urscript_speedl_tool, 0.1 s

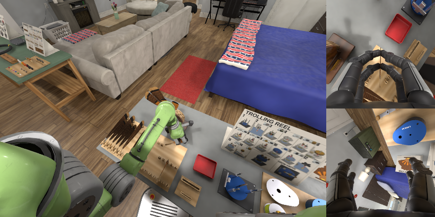R 772 529 -87, 64 77 -2, -50 44 75, 126, tips 18 -74 147, 18 74 147, -18 74 147, -18 -74 147. L 104 645 286, 38 92 -9, 5 -11 -99, 0, tips 18 5 145, 18 -6 146, -18 -6 145, -18 5 145. Base. Head 12 52. Camera 805, 0 79 62, 100 0 0

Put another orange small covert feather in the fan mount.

speedl(in_tool([0.000, 0.000, 0.000, 0.00, 0.00, 0.00]), a=5) # right
rq_move(0) # right
set_thumb([0.000, 0.000, 0.000]) # right
set_index([0.000, 0.000, 0.000]) # right
set_middle([0.000, 0.000, 0.000]) # right
set_ring([0.000, 0.000, 0.000]) # right
speedl(in_tool([0.094, -0.039, 0.006, -0.21, 0.20, 0.67]), a=5) # left
rq_move(255) # left
set_thumb([0.000, 0.000, 0.000]) # left
set_index([0.000, 0.000, 0.000]) # left
set_middle([0.000, 0.000, 0.000]) # left
set_ring([0.000, 0.000, 0.000]) # left
set_base([0.000, 0.000, 0.00])
set_head([0.00, 0.00])
